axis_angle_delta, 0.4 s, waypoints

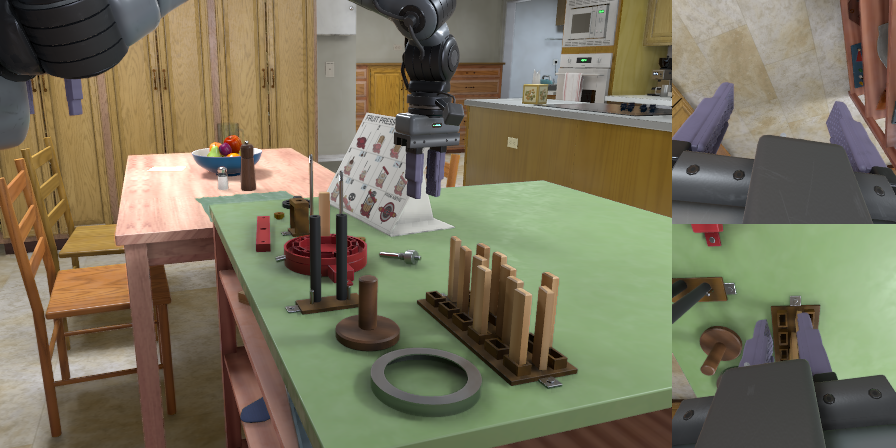R 335 -651 179, 2 2 -100, 62 -79 -1, 27. L 387 63 298, 0 0 -100, 0 -100 0, 94. Base. Camera -613 -698 380, 94 19 -27, 20 -98 0

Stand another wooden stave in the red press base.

right position: -4.7 -5.5 -3.6; rotation: -0.05 0.09 -0.99 18.3
left position: 0.0 0.0 0.0
base: 0.0 0.0 0.0
